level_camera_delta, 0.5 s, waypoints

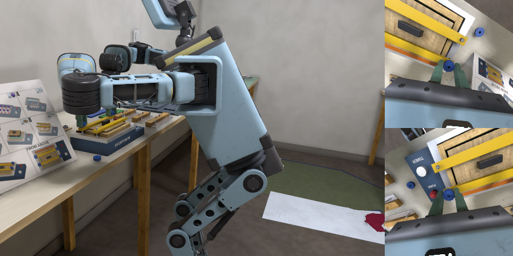R -320 344 1277, 0 100 1, -43 1 -90, 26. L -382 340 1096, -1 100 0, -11 0 -99, 26. Base. Camera 1250, 2 29 96, 100 -6 0

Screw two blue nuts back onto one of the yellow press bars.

R500501500501629500492 L500500501499629501492 B500500500
